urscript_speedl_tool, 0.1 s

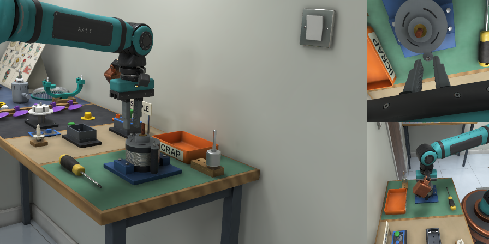R -125 325 1213, 0 100 0, -78 0 -63, 20. Camera 442, 1 25 97, 100 -4 0

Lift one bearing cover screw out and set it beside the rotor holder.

speedl(in_tool([0.006, -0.002, 0.073, 0.00, 0.00, 0.00]), a=5)
rq_move(209)
